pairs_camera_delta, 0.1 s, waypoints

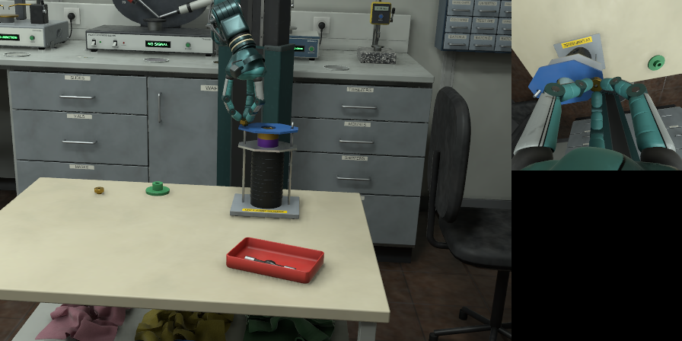R -26 -136 1636, -4 95 31, -70 -24 67, 14, tips 0 -16 152, 13 8 152, -13 7 152. Base. Camera 602, 3 -95 -30

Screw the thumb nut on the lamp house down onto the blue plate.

position x=+1 y=-4 z=-3 rotation rx=-0.4 ry=-0.1 rz=+0.1 grip=-14 thumb thumb_x=+0 thumb_y=+6 thumb_z=-2 index index_x=-9 index_y=-5 index_z=-4 middle middle_x=+7 middle_y=-4 middle_z=-4 | base forward=+0 left=+0 turn_left=+0.1
